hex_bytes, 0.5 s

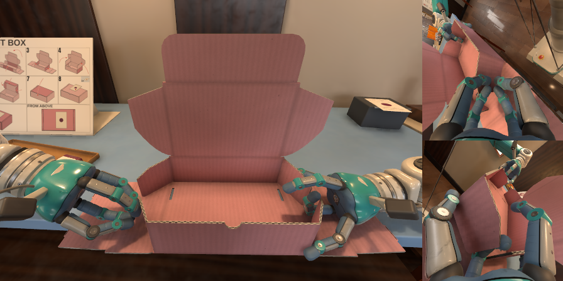R 137 260 210, -97 24 0, -2 -12 99, 126, tips 0 -75 120, 48 0 123, 0 88 115, 17 0 77. L -126 245 182, 80 60 0, -12 15 -98, 11, tips 0 12 123, 12 0 123, 0 -12 123, -12 0 123. Base. Head 2 31. Camera 1127, 0 52 85, 100 0 0

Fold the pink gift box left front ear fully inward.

8008008008008008000008008008008008008008008008008008008008C475A8CE7225AABC9E87800800800800800800800800800800800800800800800800800
